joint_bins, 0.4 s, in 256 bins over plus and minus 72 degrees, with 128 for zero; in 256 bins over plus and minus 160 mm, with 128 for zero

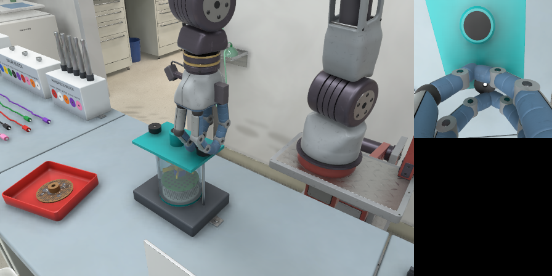R joints 16 5 116 0 59 167, 706 -116 184, 0 0 -100, -100 6 0, 0, tips 19 -11 148, 18 -4 143, -18 10 148, -18 4 143. Torso joints 355. Base. Camera 1080 207 511, -65 -54 -53, -64 77 0

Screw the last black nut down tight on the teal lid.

128 128 128 128 128 130 21 128 100 139 128 162 143 128 163 145 128 94 142 128 128 128 128
